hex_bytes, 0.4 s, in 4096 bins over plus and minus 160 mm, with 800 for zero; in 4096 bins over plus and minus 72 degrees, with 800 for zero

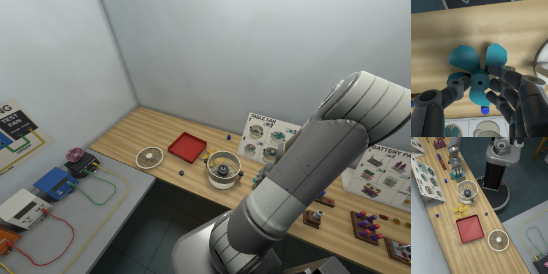R 331 790 409, -2 100 2, -84 -3 54, 36, tips 0 -30 176, 30 25 178, 0 30 178, -30 25 178. Base. Head -27 46. Camera 891, 0 72 70, 100 0 0

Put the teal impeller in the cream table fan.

80985850D800800800DE08008567E68007E58028007E18008007E37F2800800800800800
